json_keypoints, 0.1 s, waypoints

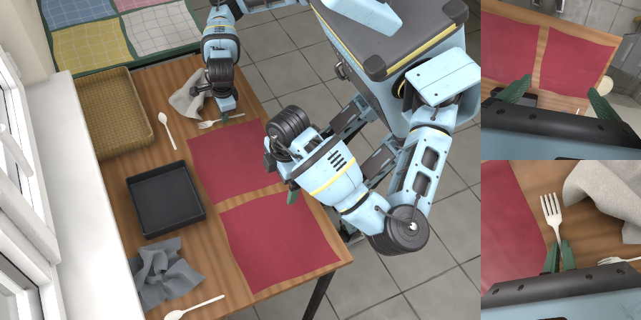R 441 -163 13, 0 1 -100, -5 -100 -1, 7. L 443 220 199, 0 0 -100, 0 100 0, 110. Base. Camera 769 722 1148, -23 -52 -83, -92 40 0
{"right": {"points": [441.5, -163.6, 133.2, 441.5, -149.1, 13.3, 440.3, -176.4, 13.1]}, "left": {"points": [443.5, 220.3, 319.0, 443.4, 285.3, 199.0, 443.6, 155.3, 199.0]}, "base": [0.0, 0.0, 0.000]}

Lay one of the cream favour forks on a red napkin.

{"right": {"points": [441.7, -162.9, 132.9, 441.7, -149.8, 13.0, 440.3, -175.7, 12.9]}, "base": [0.6, 0.4, 0.000]}
